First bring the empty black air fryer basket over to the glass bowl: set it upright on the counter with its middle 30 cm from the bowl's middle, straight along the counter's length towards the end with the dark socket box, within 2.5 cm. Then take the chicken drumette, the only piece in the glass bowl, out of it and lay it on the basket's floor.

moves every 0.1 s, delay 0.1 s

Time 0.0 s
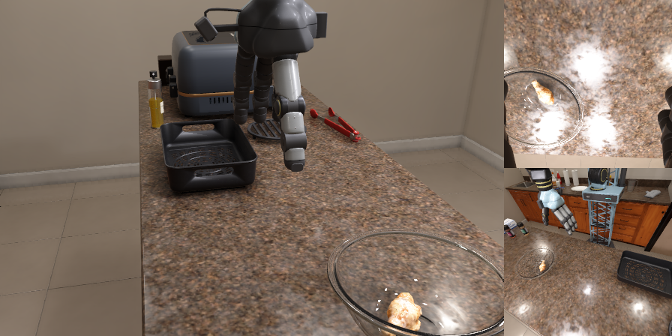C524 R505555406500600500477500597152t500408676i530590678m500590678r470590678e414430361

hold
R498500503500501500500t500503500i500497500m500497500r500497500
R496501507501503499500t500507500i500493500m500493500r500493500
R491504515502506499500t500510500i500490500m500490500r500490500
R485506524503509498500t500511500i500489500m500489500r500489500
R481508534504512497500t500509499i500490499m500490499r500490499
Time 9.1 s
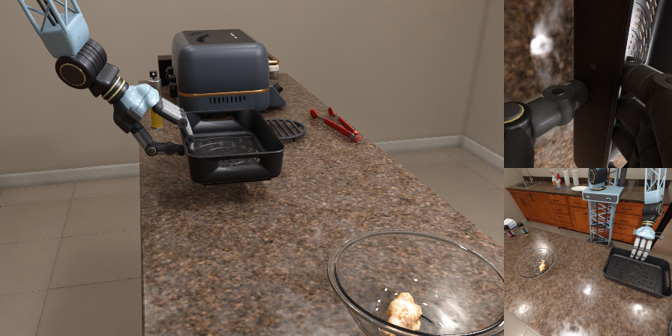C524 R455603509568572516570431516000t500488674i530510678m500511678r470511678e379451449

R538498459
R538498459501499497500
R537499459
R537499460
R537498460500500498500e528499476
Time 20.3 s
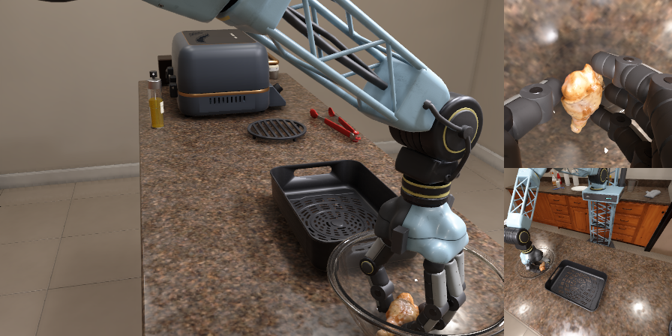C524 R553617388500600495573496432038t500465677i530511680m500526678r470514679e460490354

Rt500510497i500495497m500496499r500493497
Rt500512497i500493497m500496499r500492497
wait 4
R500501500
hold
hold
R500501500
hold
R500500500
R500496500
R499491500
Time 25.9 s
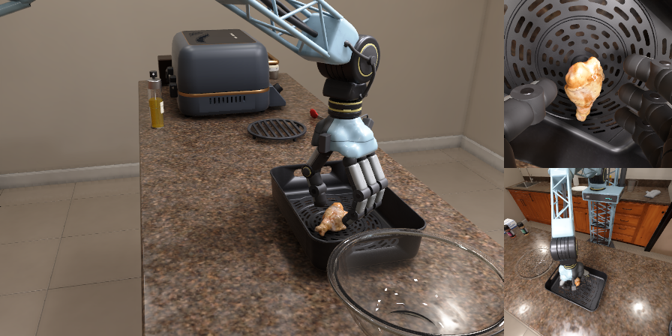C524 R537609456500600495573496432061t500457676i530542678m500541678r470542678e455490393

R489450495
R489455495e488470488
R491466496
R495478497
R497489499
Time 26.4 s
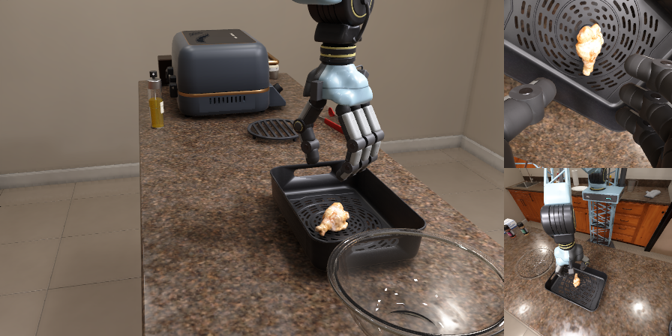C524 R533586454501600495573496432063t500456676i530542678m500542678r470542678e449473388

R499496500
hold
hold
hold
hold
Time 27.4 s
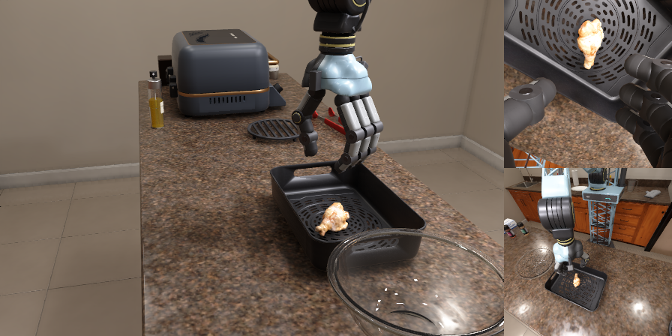C524 R532583454500600495573496432063t500456676i530542678m500542678r470542678e448472388

hold
hold
hold
hold
hold
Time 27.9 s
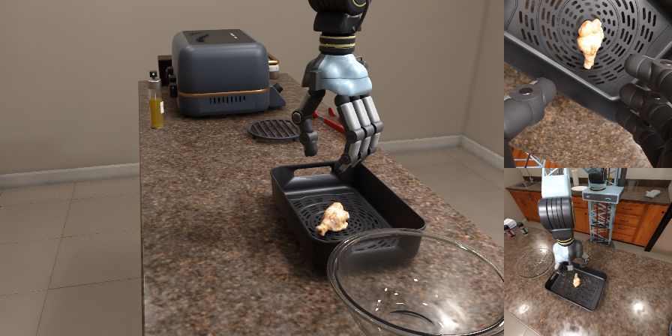C524 R532583454500600495573496432063t500456676i530542678m500542678r470542678e448472388

done
